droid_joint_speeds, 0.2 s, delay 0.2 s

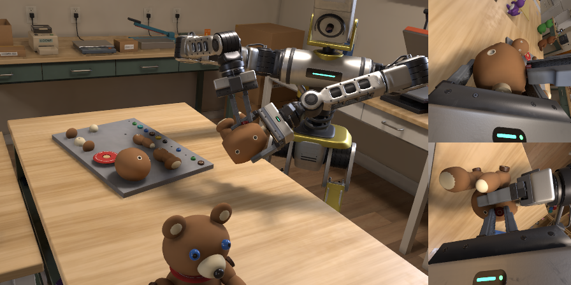R joints 104 50 -85 92 -73 79 -150, 512 -181 215, 23 39 -89, -28 90 32, 19. L joints 110 6 -116 86 -112 15 84, 529 -167 153, 44 -73 -53, -55 -68 48, 98. Torso joints 357. Base. Camera 1607 17 625, -89 -22 -40, -28 96 8

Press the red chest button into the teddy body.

[0.05, 0.02, 0.03, -0.01, 0.03, 0.07, -0.01, 1.00, -0.08, 0.04, 0.02, 0.01, -0.10, 0.00, 0.01, 0.20, 0.000, 0.000, 0.000, 0.00]
